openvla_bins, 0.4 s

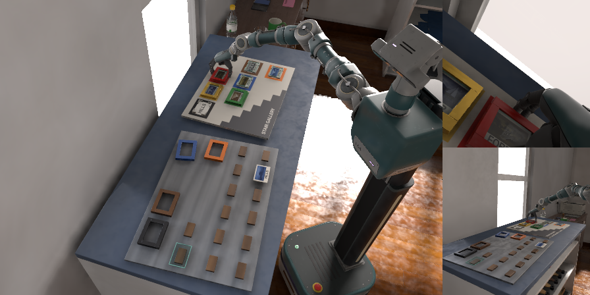R 2 -365 1800, -2 65 76, -94 -27 21, 71, tips 15 7 124, 24 92 125, 6 92 125, -10 43 56, -22 42 50. Base. Camera 1144, 1 -66 -75

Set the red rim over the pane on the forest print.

128 128 127 128 128 128 197 127 108 130 129 140 128 128 139 129 128 128 128 128 128 128 128 128 128
